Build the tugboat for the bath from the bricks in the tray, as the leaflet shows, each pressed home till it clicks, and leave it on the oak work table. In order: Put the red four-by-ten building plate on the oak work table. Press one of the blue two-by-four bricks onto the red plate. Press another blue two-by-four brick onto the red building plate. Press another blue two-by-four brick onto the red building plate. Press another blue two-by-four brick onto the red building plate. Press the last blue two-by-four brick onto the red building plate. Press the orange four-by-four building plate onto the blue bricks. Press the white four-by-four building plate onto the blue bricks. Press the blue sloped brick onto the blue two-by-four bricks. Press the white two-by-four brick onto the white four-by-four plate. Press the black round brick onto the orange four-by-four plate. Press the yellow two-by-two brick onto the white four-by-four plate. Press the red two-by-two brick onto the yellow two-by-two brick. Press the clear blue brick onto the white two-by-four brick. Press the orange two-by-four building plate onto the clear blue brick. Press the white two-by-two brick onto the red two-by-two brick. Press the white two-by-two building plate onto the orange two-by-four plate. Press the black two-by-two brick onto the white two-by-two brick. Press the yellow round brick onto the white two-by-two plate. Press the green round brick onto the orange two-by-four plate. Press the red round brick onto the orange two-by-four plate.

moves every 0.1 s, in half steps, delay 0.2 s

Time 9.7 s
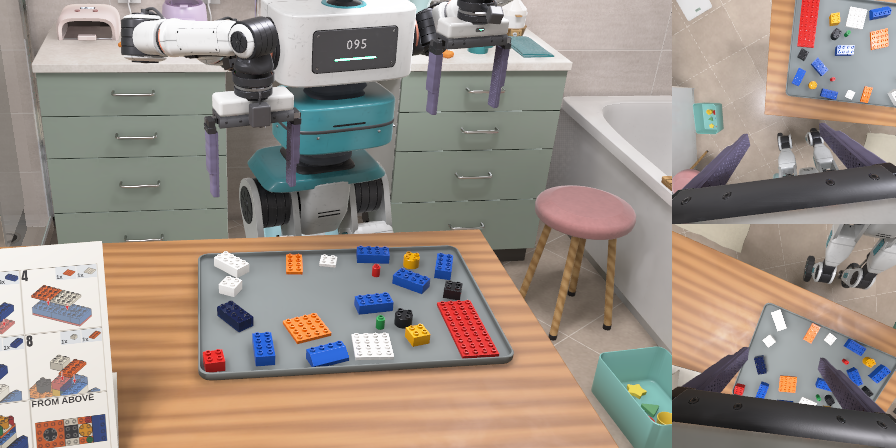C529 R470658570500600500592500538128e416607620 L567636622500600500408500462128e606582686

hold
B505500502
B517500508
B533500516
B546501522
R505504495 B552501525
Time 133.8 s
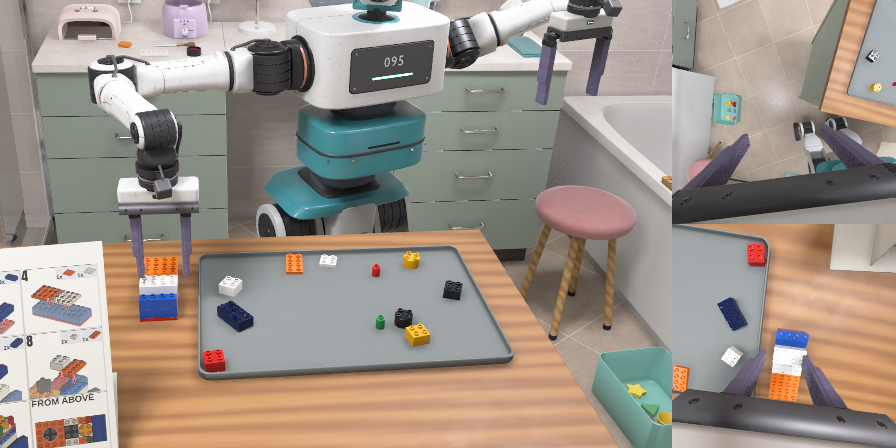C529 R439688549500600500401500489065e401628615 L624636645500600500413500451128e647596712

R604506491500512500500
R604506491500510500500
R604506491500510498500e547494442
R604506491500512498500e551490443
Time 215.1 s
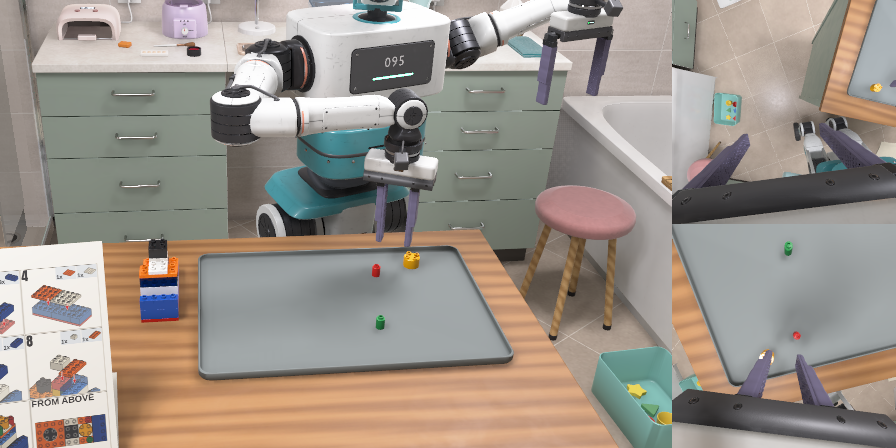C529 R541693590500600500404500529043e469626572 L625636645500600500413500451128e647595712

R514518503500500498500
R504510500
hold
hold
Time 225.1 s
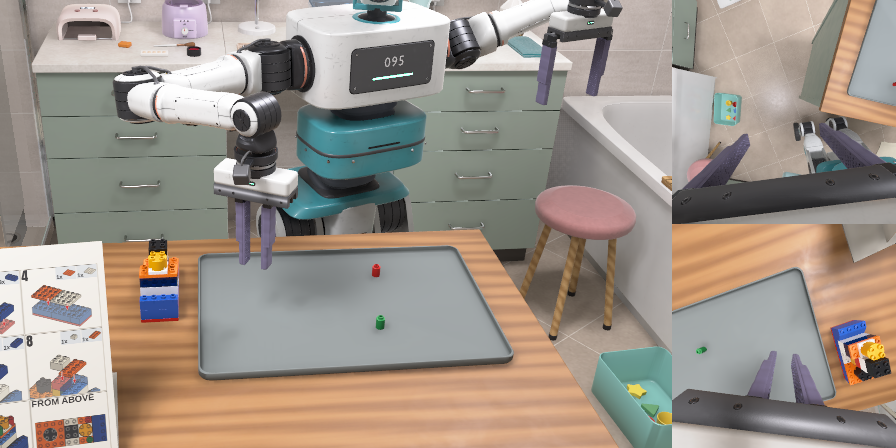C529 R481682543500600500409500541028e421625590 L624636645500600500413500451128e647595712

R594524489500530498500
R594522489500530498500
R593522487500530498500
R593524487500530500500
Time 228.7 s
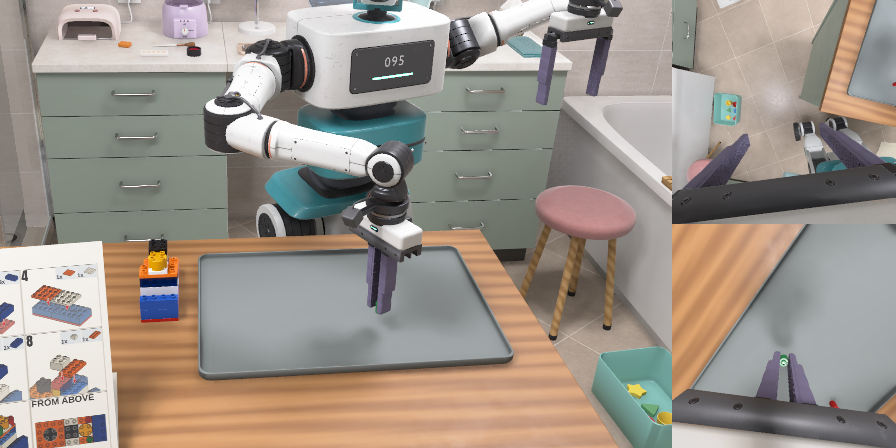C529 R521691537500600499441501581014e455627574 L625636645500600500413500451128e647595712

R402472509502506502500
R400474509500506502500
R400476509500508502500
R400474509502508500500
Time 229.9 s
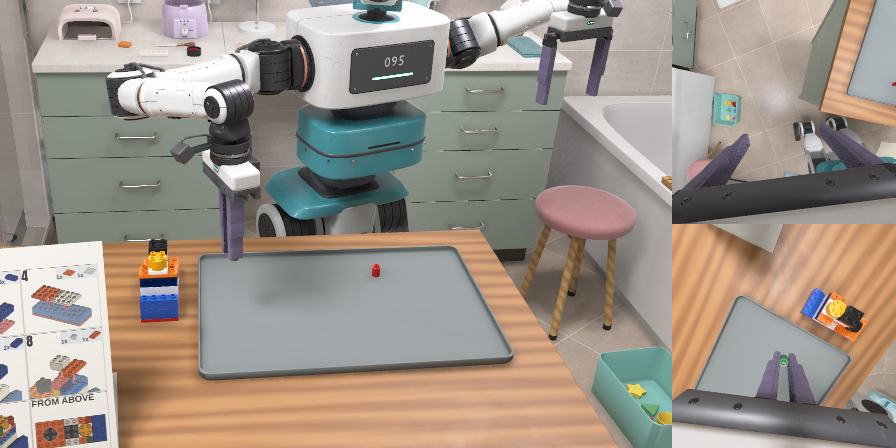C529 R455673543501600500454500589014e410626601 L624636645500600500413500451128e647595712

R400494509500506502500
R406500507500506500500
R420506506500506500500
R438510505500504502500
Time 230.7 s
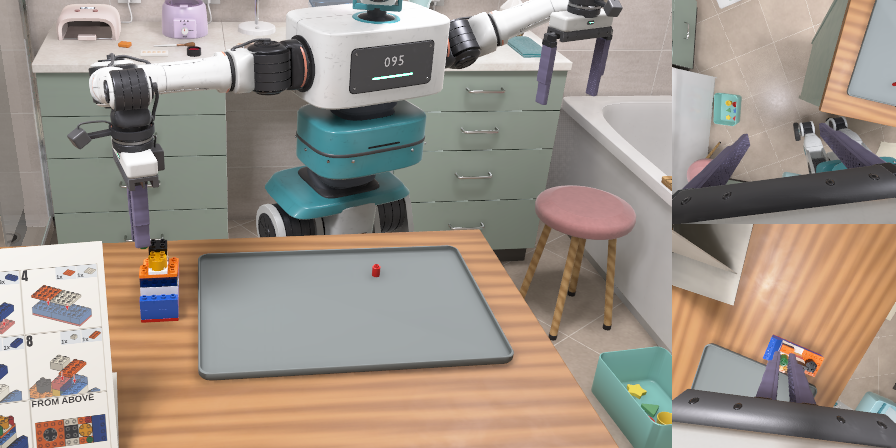C529 R424674546500600500460500592014e401627615 L624636645500600500413500451128e647595712

hold
hold
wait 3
R502504500
R502512498
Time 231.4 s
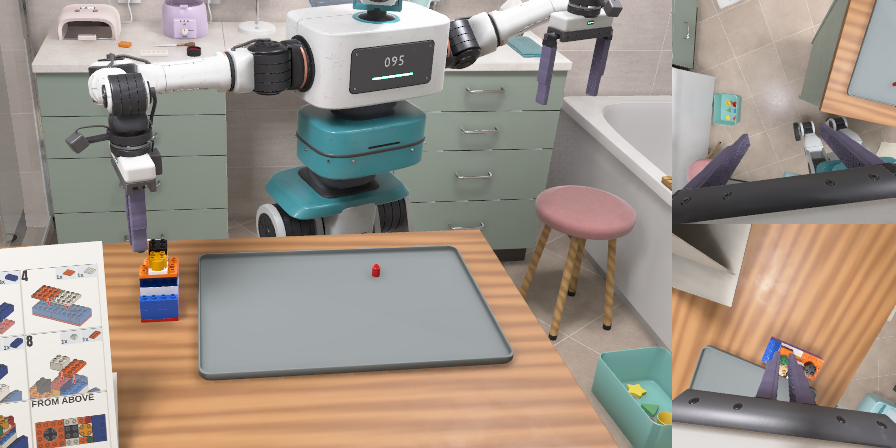C529 R423675546500600500460500592014e401627615 L625636645500600500413500451128e647595712

R500520498
R500526500e496506504
R500528502e496506504
R500526500e496504504
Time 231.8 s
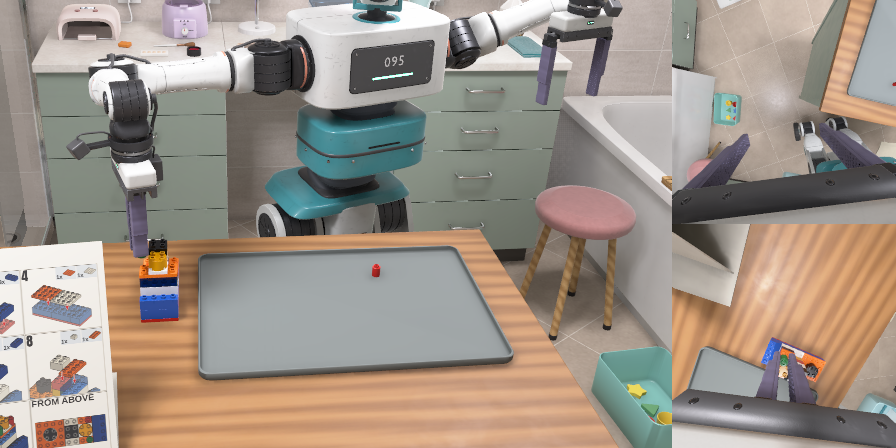C529 R424680546500600500460500592014e401628615 L625636645500600500413500451128e647596712

R502520500e496500502
R504514500e498500500
R502508500e498500500
R500506500e498500500
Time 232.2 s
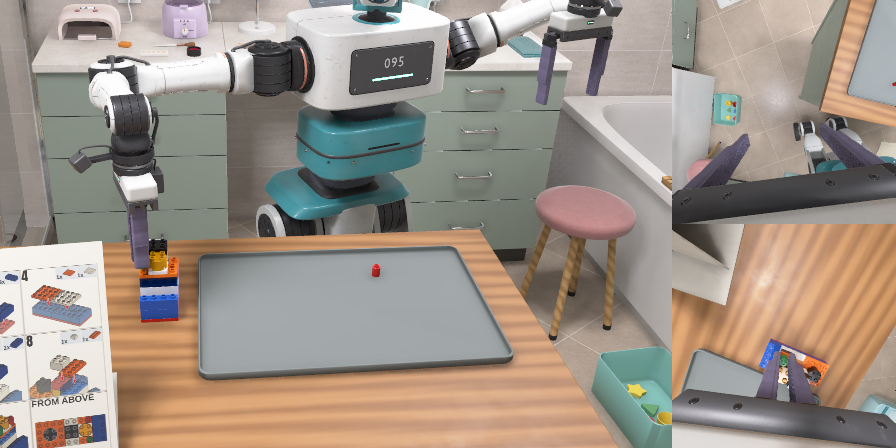C529 R424684546500600500460500592014e401628616 L624636645500600500413500451128e647596712

R500506500e500500500
R500506500e500502500
R500510500
R500516500
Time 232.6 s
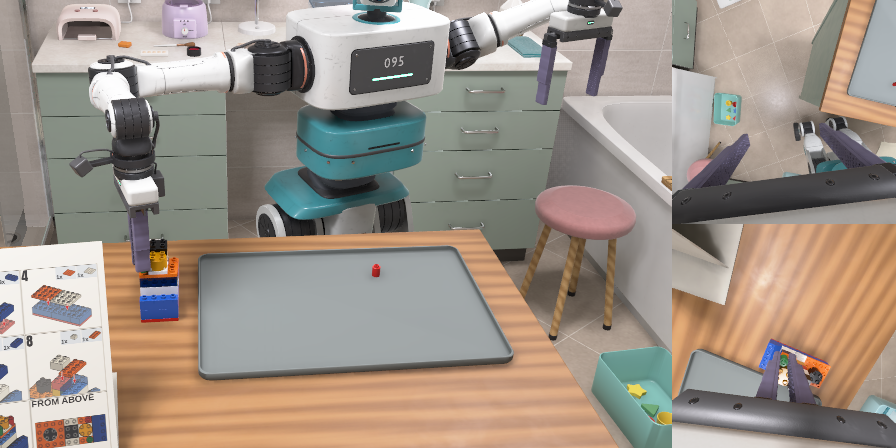C529 R424685546500600500460500592014e401628616 L625636645500600500413500451128e647596712

R500520500
R500524500
R500526500
R500524502
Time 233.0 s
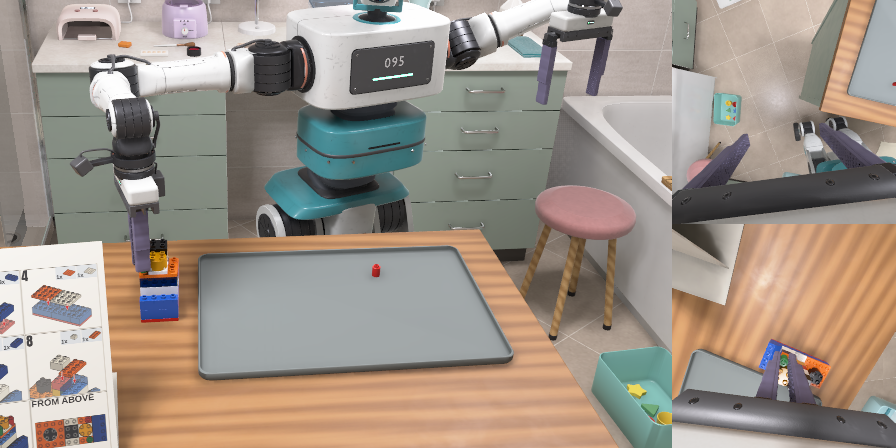C529 R424685546500600499460501592014e400628616 L625636646500600500413500451128e647596712

R500518502
R500512502
R500510502
hold
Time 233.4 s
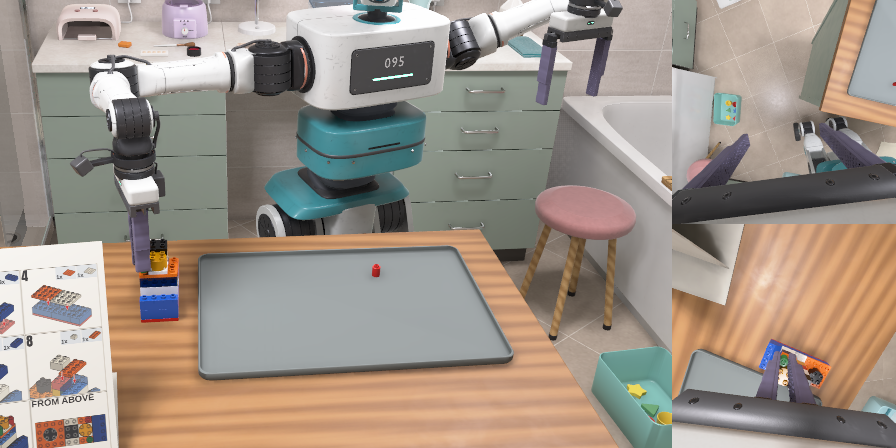C529 R424685546500600500460500592014e400628616 L625636645500600500413500451128e647596712

hold
R500502500
R500496502
R500492500
hold
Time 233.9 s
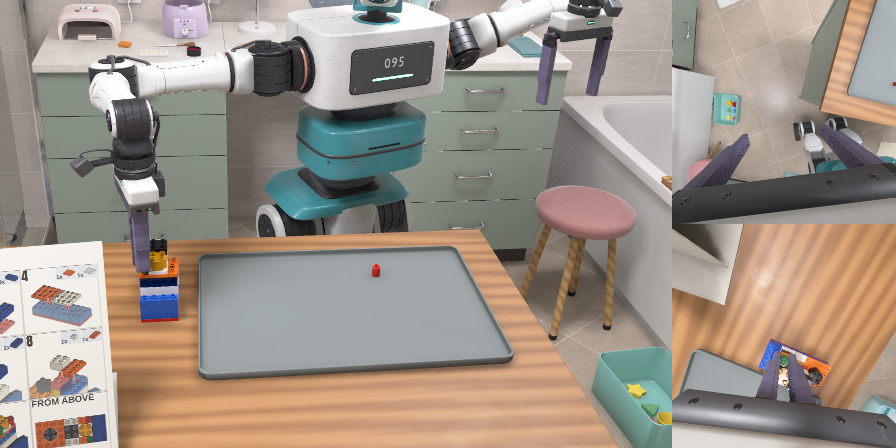C529 R424685546500600500460500592014e401628616 L625636645500600500413500451128e646596712

R500500500
R500504500
R500508500
R500508500
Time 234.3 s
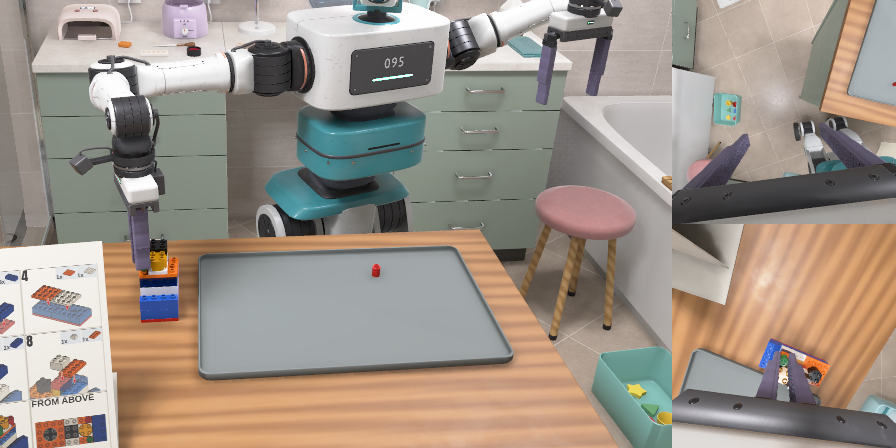C529 R424684546500600500460500592014e401628616 L625636645500600500413500451128e646596712

R500510500
R500514500
R500516500
R500518500
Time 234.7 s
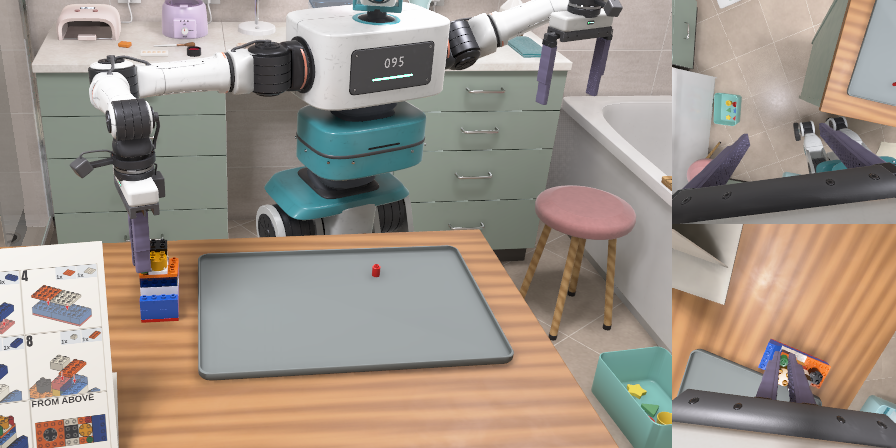C529 R424686546500600500460500592014e400628617 L625636645500600500413500451128e646596712

R500518500500500500500
R500516500
R500510500
R500504500
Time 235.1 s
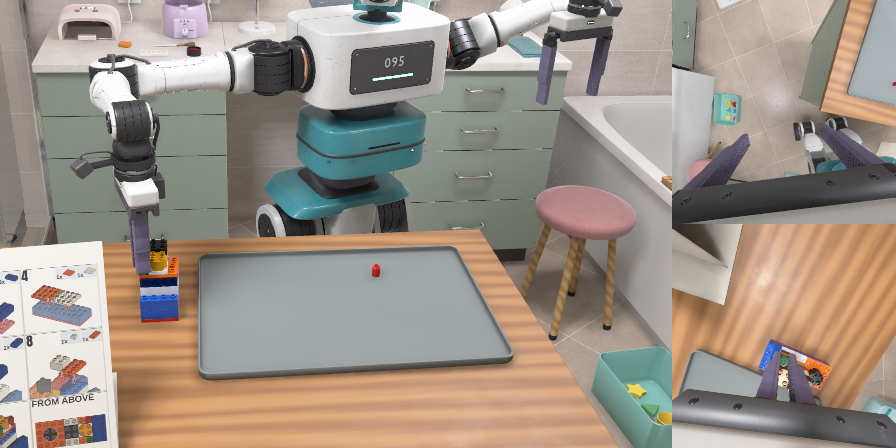C529 R424686546500600499460501592014e400628617 L625636645500600500413500451128e647596712

R500502500
hold
hold
R500502500500500500510
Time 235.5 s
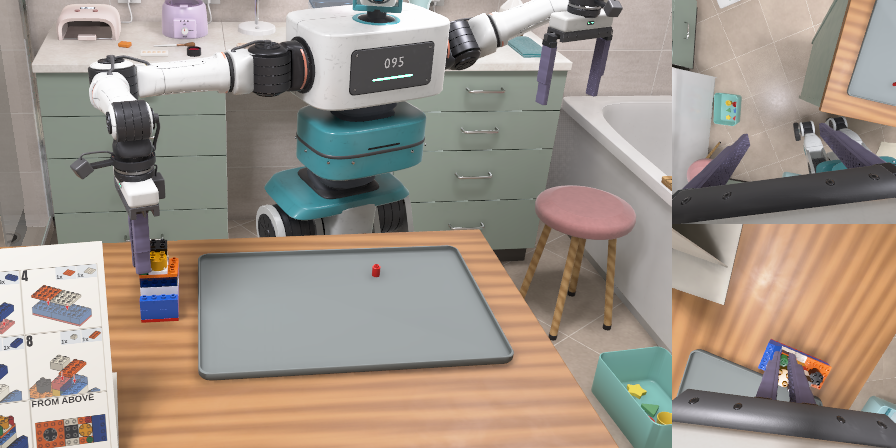C529 R424686546500600500460500592014e400628617 L625636645500600500413500451128e646596712

hold
hold
hold
hold
hold
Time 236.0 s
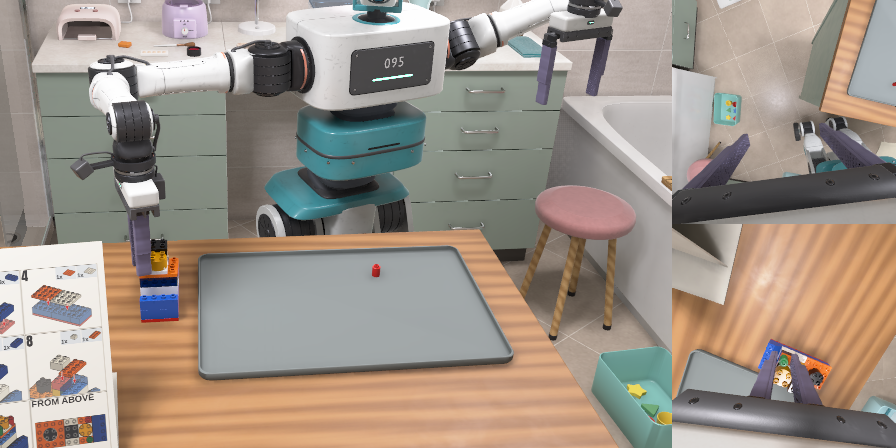C529 R424686546500600500460500592024e400628617 L625636645500600500413500451128e646596712

R500468500
R504438502
R526440509500494500500
R551460517500486500503
R573482524500482500500
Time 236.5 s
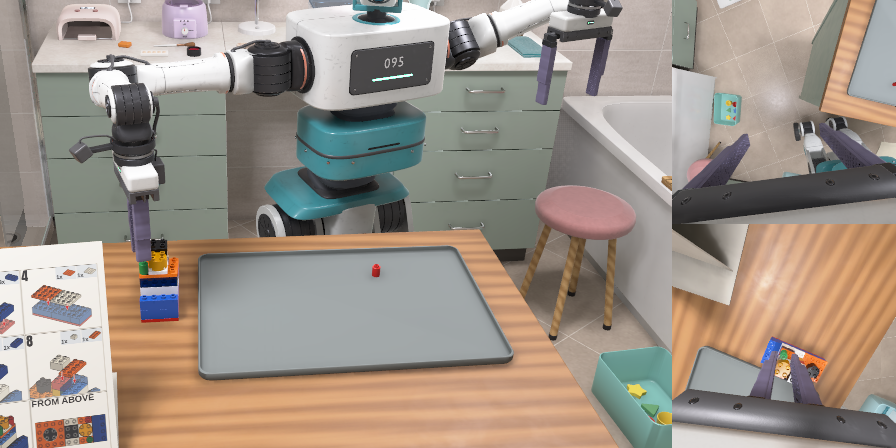C529 R426676547500600499458501591024e401628615 L624636645500600500413500451128e646596712

R588500530502482500500
R594510533502482500500
R594514531500480500500
R592518531500480498500
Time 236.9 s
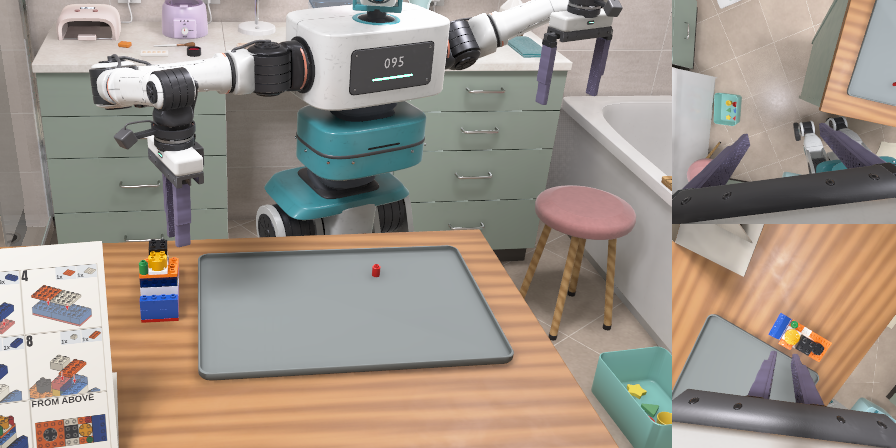C529 R447675554499600499444500583027e403627612 L625636645500600500413500451128e646596712

R594520531502482498500
R594520531502482500500e526494461
R592522531502480500500e528490459 Le500496502
R592522531500480498500
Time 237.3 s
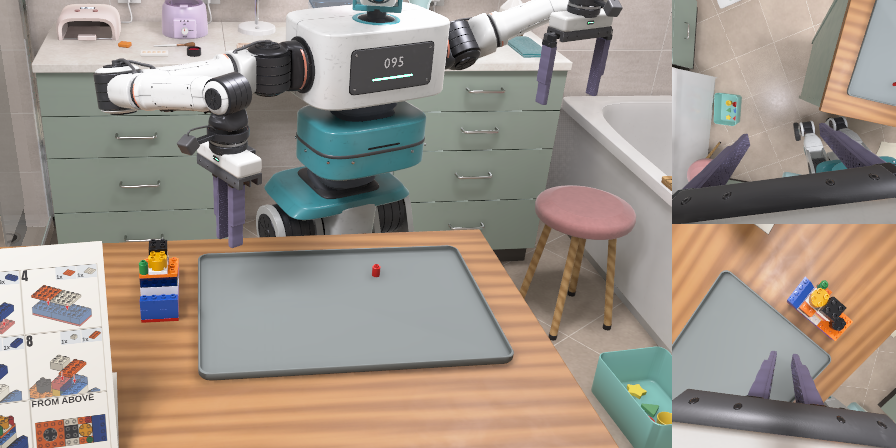C529 R466679560499600500434500575027e407627605 L624636645500600500413500451128e647595712

R592520531500482498500
R592522533502482498500
R592522531502480498500
R592522531500480500500
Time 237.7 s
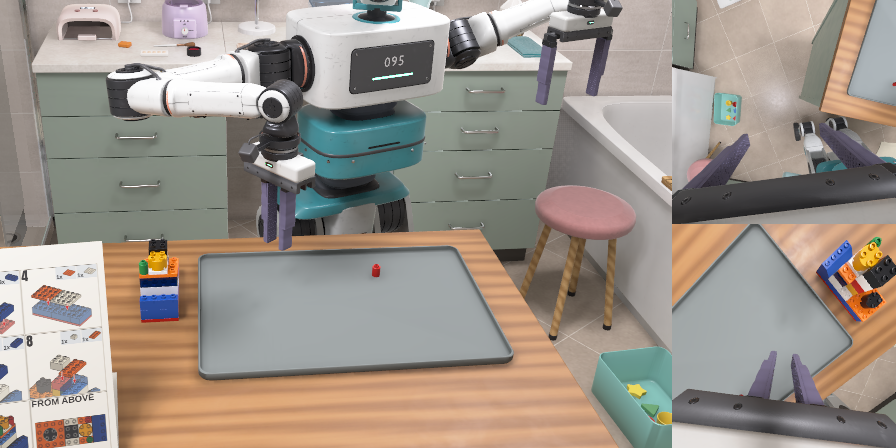C529 R489685568500600500422500563027e417626594 L625636645500600500413500451128e647595712

R592520531500482500500e567496449
R592520529500482498500e574498452
R590520529500480498500e580502456
R586522530500482498500e580502462 Le500504498
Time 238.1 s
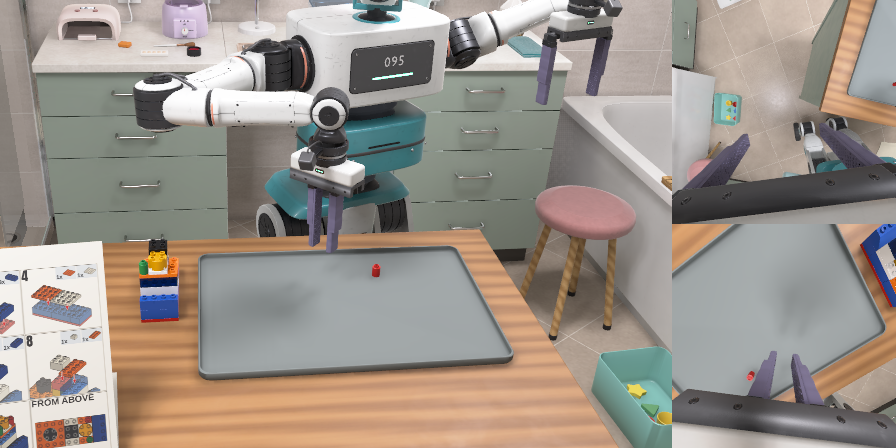C529 R507689574499600500415500552027e432625582 L625636645500600500413500451128e647595712

R582522528500484498500
R567520523500486498500
R551520517500490498500
R531522510500494500500
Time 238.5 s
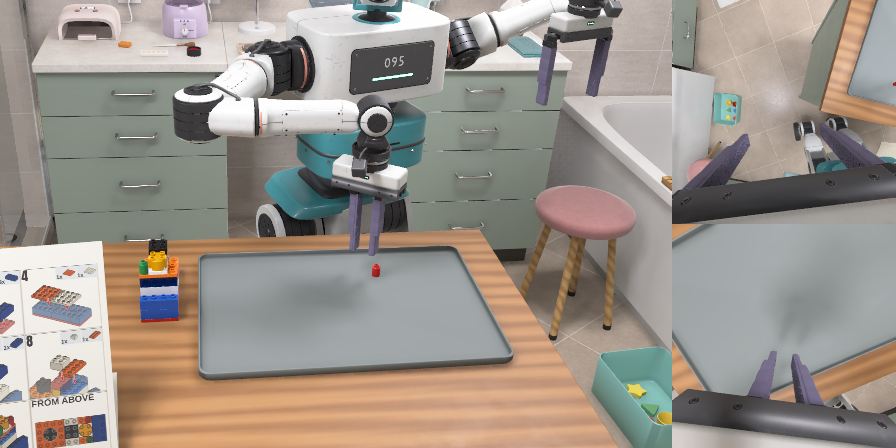C529 R524693580500600500409500541027e450627575 L625636645500600500413500451128e647596712

R514520503
hold
R500502500
R500500500
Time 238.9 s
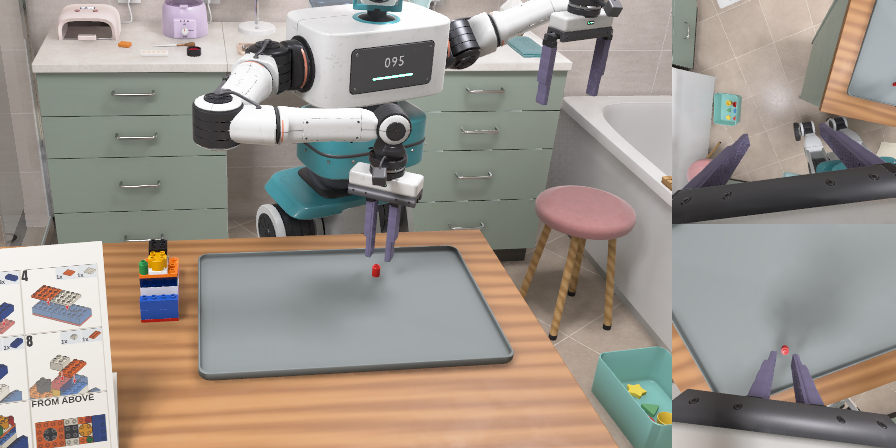C529 R529697582499600500408499538027e455628574 L625636645500600500413500451128e647596712

hold
hold
R498518500
R498534500
R500534500
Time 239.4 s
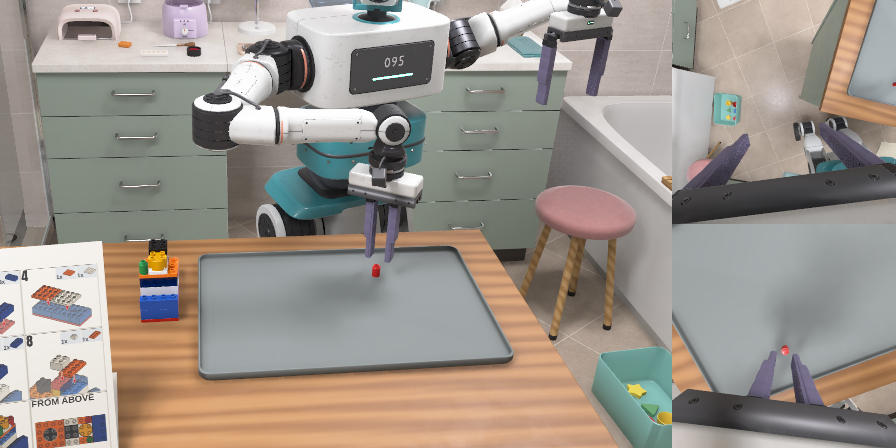C529 R529699582500600500408500538027e454629574 L625636645500600500413500451128e647596712

R500526500
hold
R500502500
R500500500
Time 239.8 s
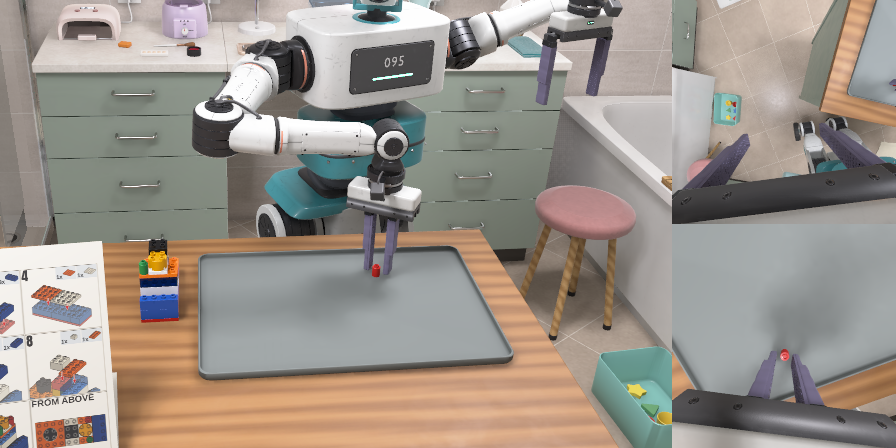C529 R529704582500600500408500538027e454632574 L625636645500600500413500451128e647596712

R500500500500500500473
hold
hold
hold
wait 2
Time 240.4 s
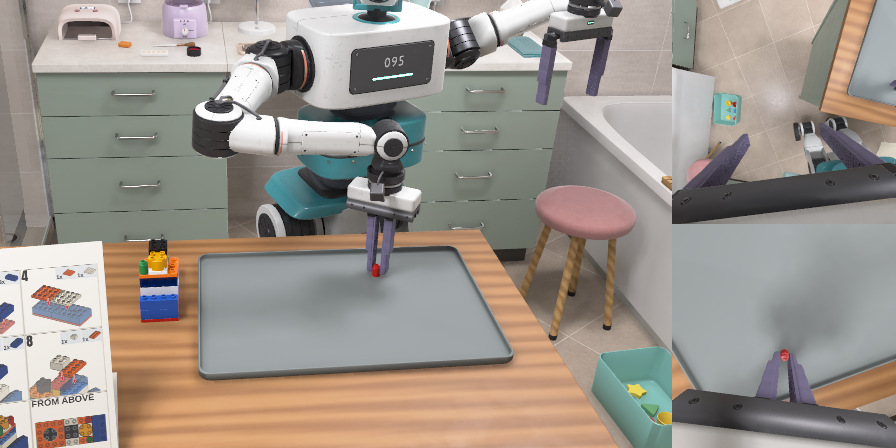C529 R529704582500600500408500538014e454632574 L625636645500600500413500451128e647596712

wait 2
R500474500
R496446498500502500500
R476438491500512500500
R449444481502522500500
R424456472502528500500
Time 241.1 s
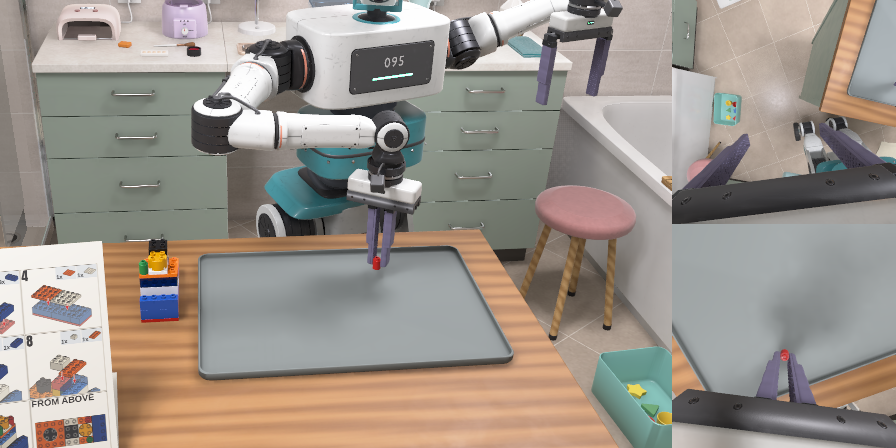C529 R528697581500600499408500540014e452628574 L625636645500600500413500451128e647596712

R408468467500530500500e410484537
R402476465500532500500
R402476465500532502500
R402476465500530502500
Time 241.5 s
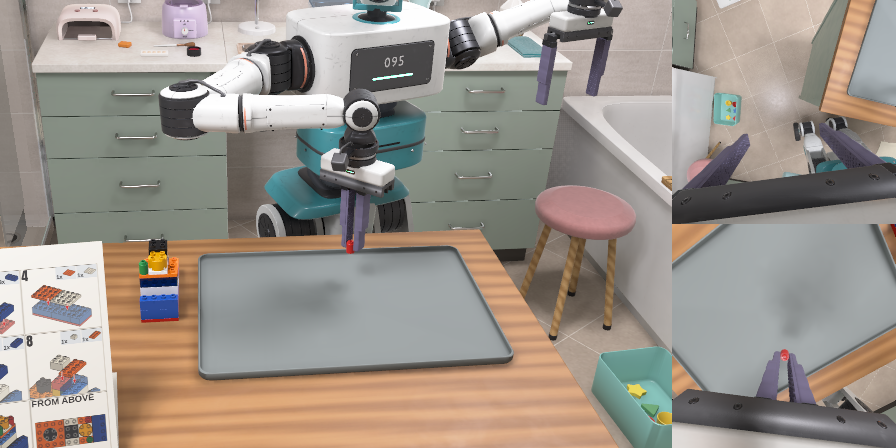C529 R507687574501600500421501562014e432625582 L624636645500600500413500451128e647595712

R404476463500530502500
R402476463500532502500
R402476463500532502500
R404476465500530502500
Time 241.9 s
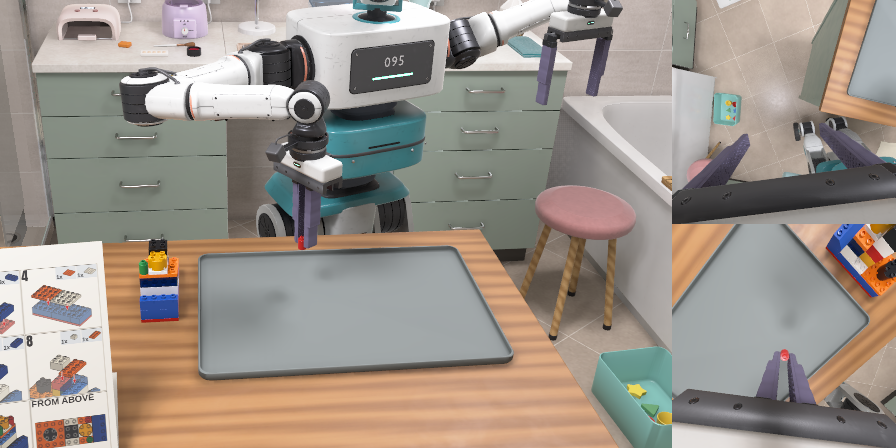C529 R488682567501600500436500577014e416625594 L624636645500600500413500451128e647595712

R404476465500530502500
R402474463500532502500
R402476463498532502500
R406478465498530500500
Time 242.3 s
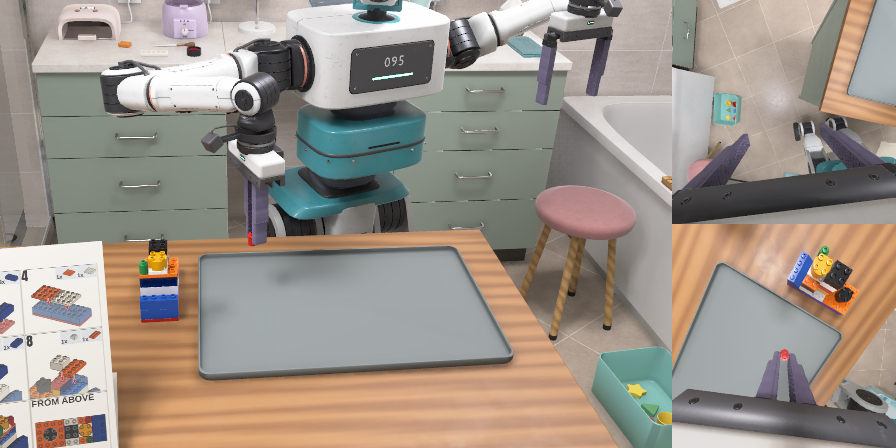C529 R463676558500600501459500591014e407626605 L625636645500600500413500451128e647595712

R410482467500528500500
R422494470500524502500
R439506477500518502500
R463514486498510502500
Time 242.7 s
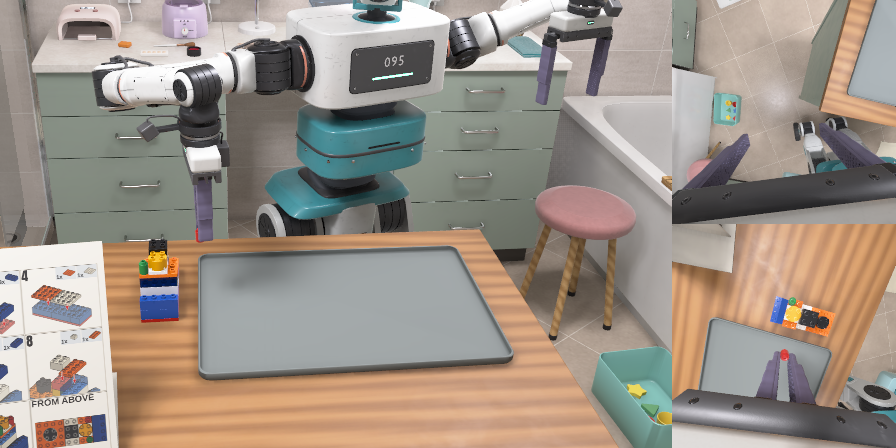C529 R446672551501600500478500598014e404627610 L624636645500600500413500451128e647595712

R484518495
R496512500
R502504500
hold
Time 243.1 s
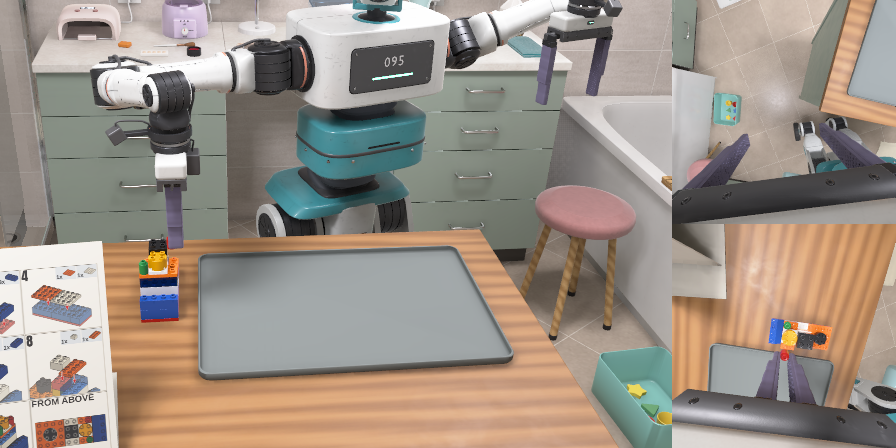C529 R438675549500600500484500599014e403627612 L625636645500600500413500451128e647595712

hold
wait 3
R500506498
R502512498
R502520498
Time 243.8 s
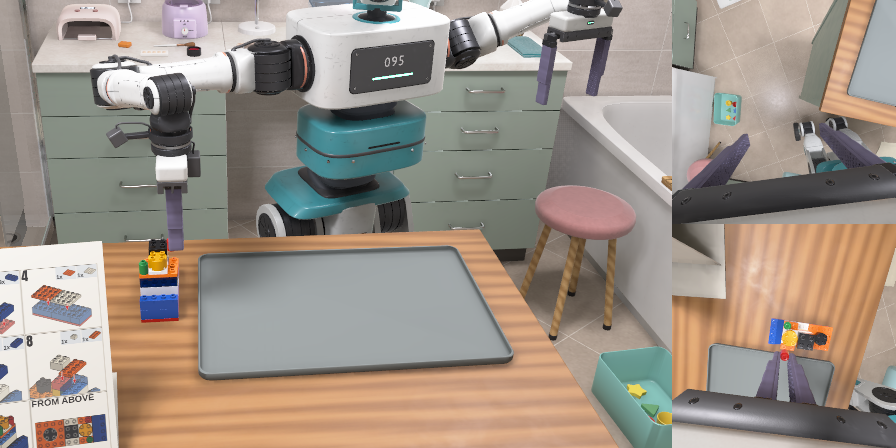C529 R439676549500600500484500599014e403627612 L625636645500600500413500451128e647595712

R500526500
R498528500
R500526500
R498520500
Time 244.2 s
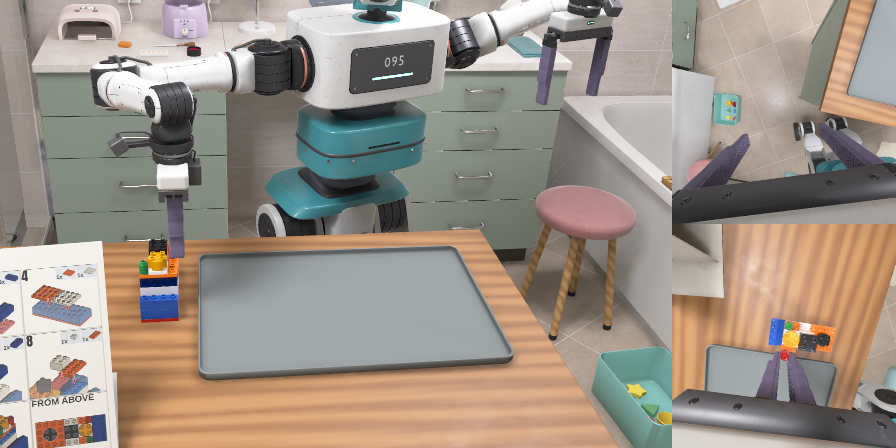C529 R439681548500600500484500599014e402627613 L624636645500600500413500451128e647595712

R498512500
R498508500
R500506500
R500506500
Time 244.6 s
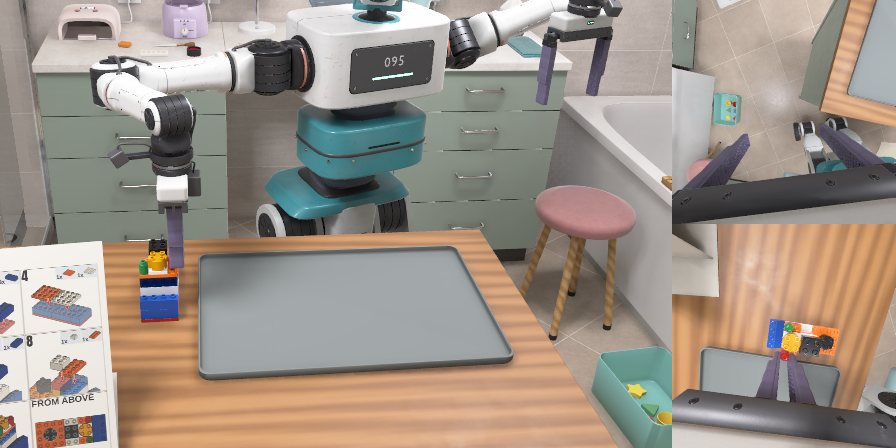C529 R439685548500600500484500599014e402627613 L624636645500600500413500451128e647595712

R500508500
R500510500
R500514500
R500516500
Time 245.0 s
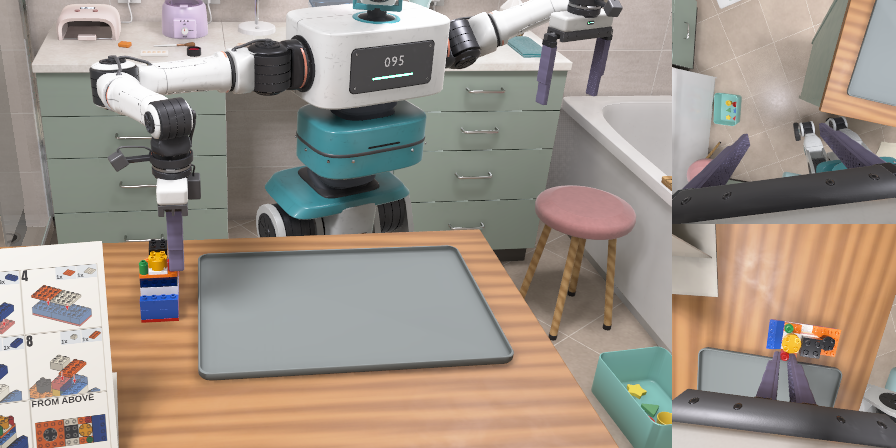C529 R439686548500600500484500599014e402627614 L625636645500600500413500451128e647595712

R500516500
R500518500
R500516500
R500510500
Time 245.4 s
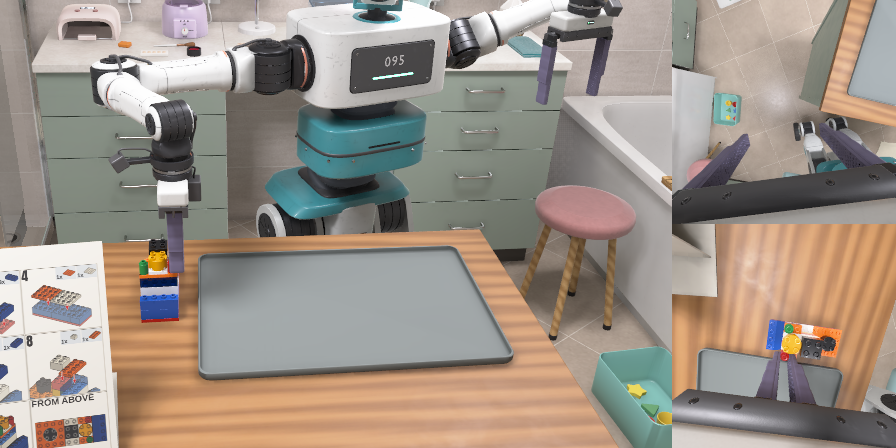C529 R439686548500600499484501599014e402627614 L625636645500600500413500451128e647595712

R500504500
R500502500
hold
hold
R500502500500500500510
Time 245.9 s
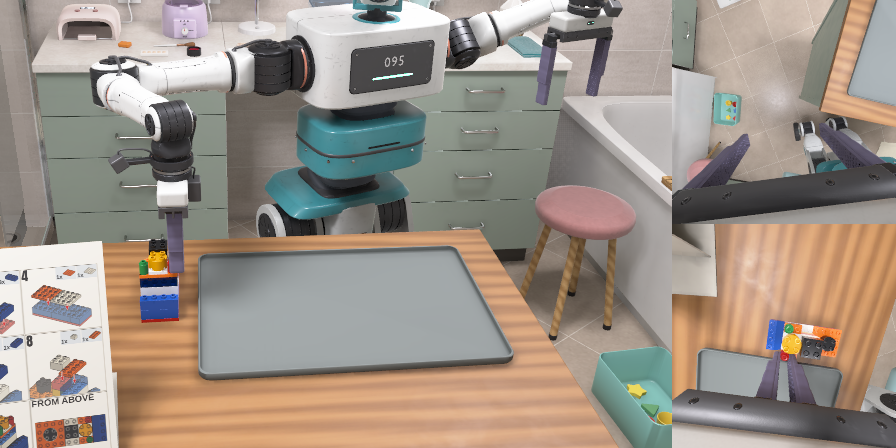C529 R439686548500600500484500599014e402627614 L625636645500600500413500451128e647596712

hold
hold
hold
hold
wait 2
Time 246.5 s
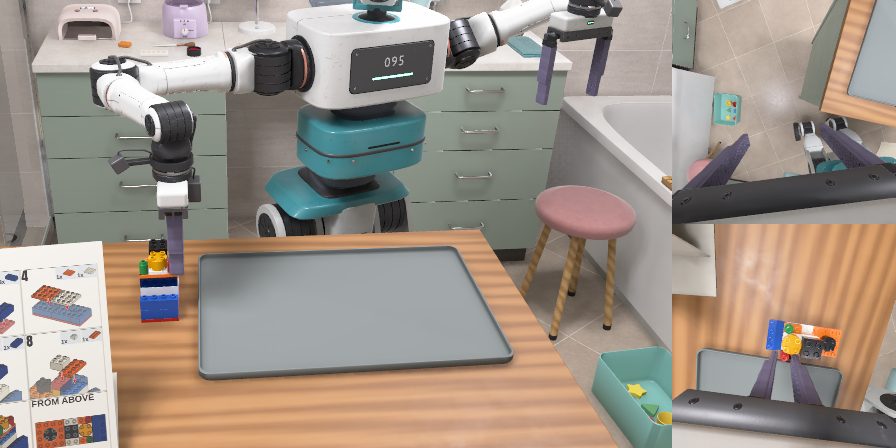C529 R439687548500600500484500599024e402627614 L625636645500600500413500451128e647595712

hold
R500466500
R504434502500498500500
R521436511500490500500
R539456522500482500540
R560478531500476500540
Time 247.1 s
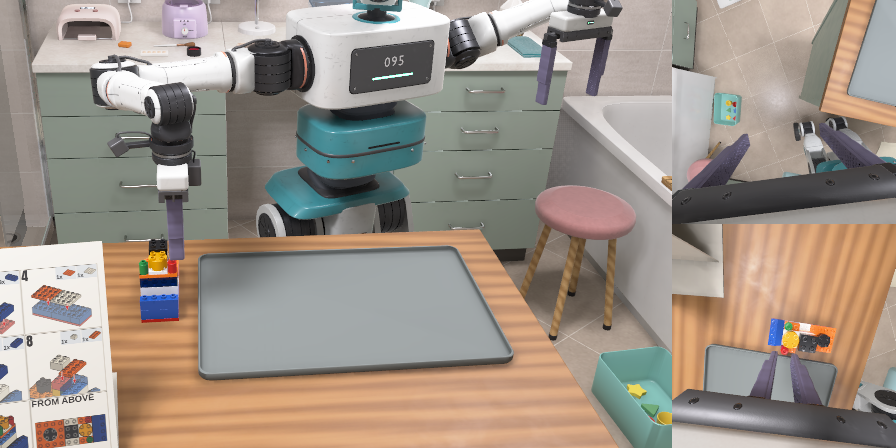C529 R440676549500600499481501598024e403627612 L625636645500600500413500451128e647595712

R574492538502472500540
R580500544502472500540
R578502542502474500540
R572504540502476498540
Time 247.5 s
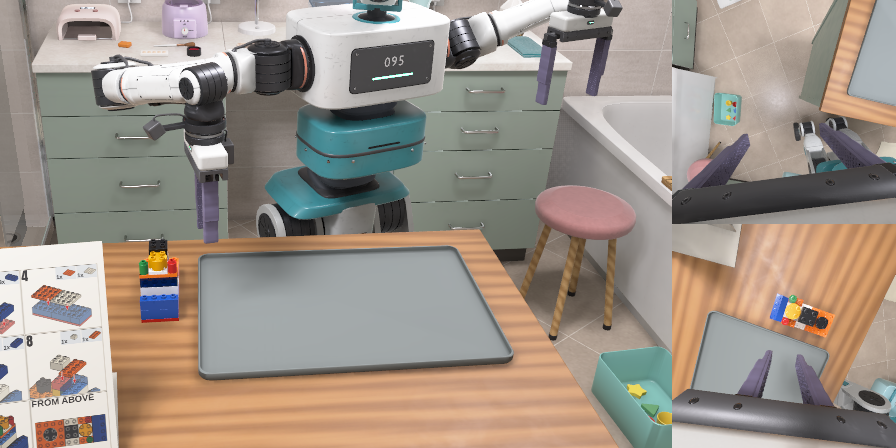C529 R456673558500600499462500592064e405627609 L625636645500600500413500451128e647595712

R566506537500478498540
R556508529500482500525
R541512522502486500500
R525514513
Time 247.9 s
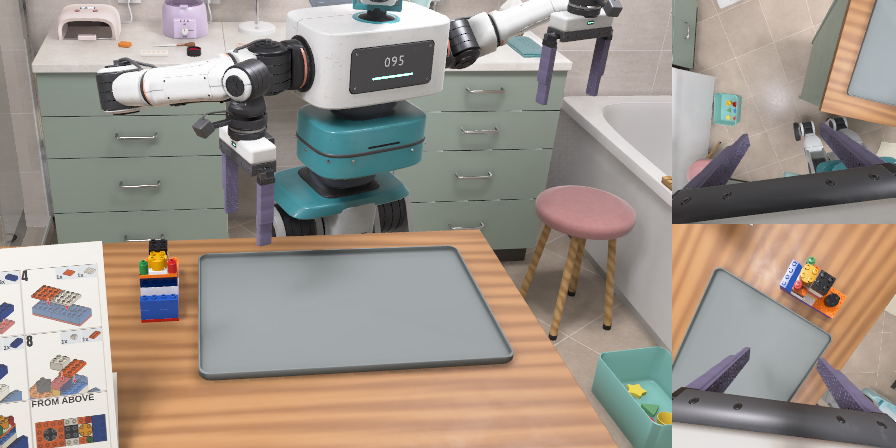C529 R472675566499600499446500584128e408626603 L625636645500600500413500451128e647595712

R510514505
R502510502
hold
hold
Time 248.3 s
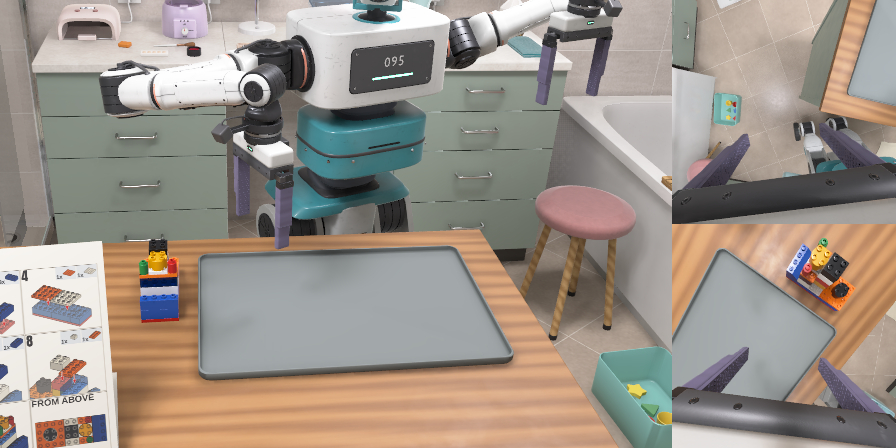C529 R474677567500600500444500583128e409627602 L624636645500600500413500451128e647595712

hold
hold
hold
hold
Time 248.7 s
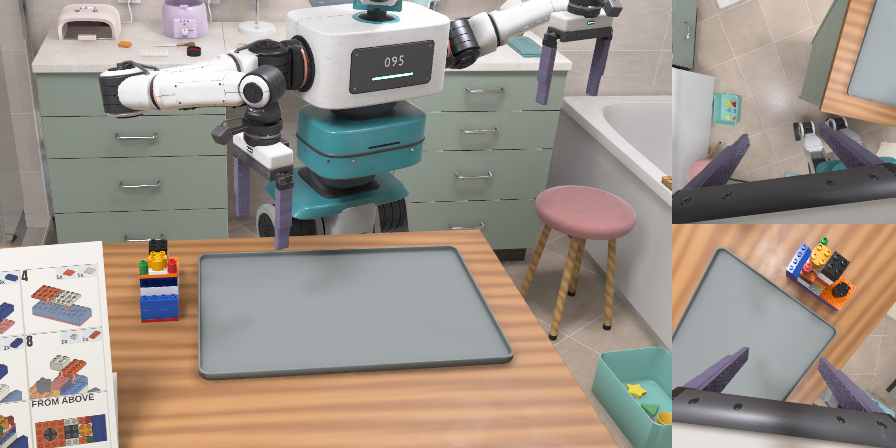C529 R474677567500600500444500583128e409627602 L625636645500600500413500451128e647595712

hold
hold
hold
hold
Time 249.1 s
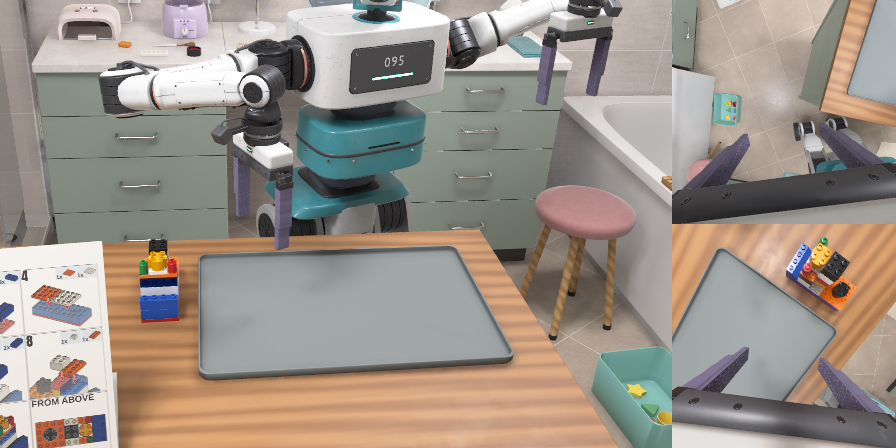C529 R474677567500600500444500583128e409627602 L625636645500600500413500451128e647595712

done
